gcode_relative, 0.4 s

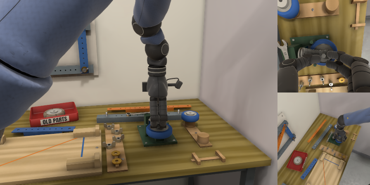R 413 -702 70, -2 0 -100, -96 29 1, 14, tips 0 -19 159, 15 18 160, -15 17 160. Base. Camera -316 -415 434, 91 -28 -30, -30 -96 -2

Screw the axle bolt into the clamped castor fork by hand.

G91 G1 X-5.9 Y-1.0 Z0.1 A0.4 B0.0 C42.7 S13.8
